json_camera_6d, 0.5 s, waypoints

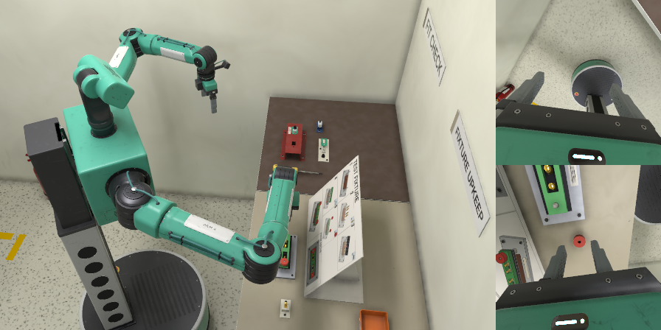R 123 189 1739, 1 70 71, -100 -5 6, 41. L -158 -258 1954, 1 70 71, 39 65 -65, 110. Base. Camera 1437, -2 -70 -71
{"right": {"position": [0.123, 0.189, 1.739], "rotation": [-0.083, 0.710, -0.699, -0.996, -0.054, 0.064], "gripper": 0.041}, "left": {"position": [-0.158, -0.258, 1.954], "rotation": [0.920, -0.287, 0.266, 0.391, 0.651, -0.651], "gripper": 0.110}, "base": [0.000, 0.000, 0.000]}

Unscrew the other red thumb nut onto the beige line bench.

{"right": {"position": [0.123, 0.216, 1.678], "rotation": [-0.845, 0.381, -0.374, -0.534, -0.597, 0.599], "gripper": 0.044}, "left": {"position": [-0.158, -0.257, 1.953], "rotation": [0.920, -0.288, 0.265, 0.391, 0.651, -0.650], "gripper": 0.110}, "base": [0.000, 0.000, 0.000]}
